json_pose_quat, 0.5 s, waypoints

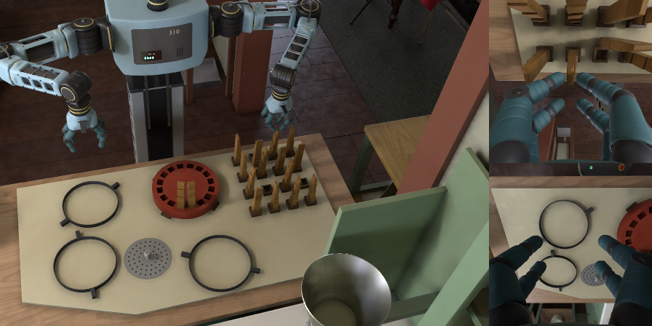R 393 -290 1140, 0 0 -100, 0 100 0, 65, tips 19 -40 131, 19 41 131, -19 41 131, -19 -40 131. L 344 343 1027, 0 0 -100, 0 -100 0, 12, tips 19 14 131, 19 -14 131, -19 -16 131, -19 15 131. Base. Camera 1637 -260 2455, -61 24 -76, 28 96 7
{"right": {"position": [0.393, -0.290, 1.140], "rotation": [0.001, 0.000, -1.000, 0.000], "gripper": 0.065, "thumb": [0.019, -0.040, 0.131], "index": [0.019, 0.041, 0.131], "middle": [-0.019, 0.041, 0.131], "ring": [-0.019, -0.040, 0.131]}, "left": {"position": [0.344, 0.343, 1.027], "rotation": [0.001, -1.000, 0.000, 0.000], "gripper": 0.012, "thumb": [0.019, 0.014, 0.131], "index": [0.019, -0.014, 0.131], "middle": [-0.019, -0.016, 0.131], "ring": [-0.019, 0.015, 0.131]}, "base": [0.000, 0.000, 0.000]}

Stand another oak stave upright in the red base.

{"right": {"gripper": 0.064, "index": [0.019, 0.040, 0.131], "middle": [-0.019, 0.040, 0.131]}, "left": {"position": [0.344, 0.343, 1.008], "gripper": 0.004, "thumb": [0.019, 0.010, 0.131], "index": [0.019, -0.010, 0.131], "middle": [-0.019, -0.008, 0.131], "ring": [-0.019, 0.008, 0.131]}}
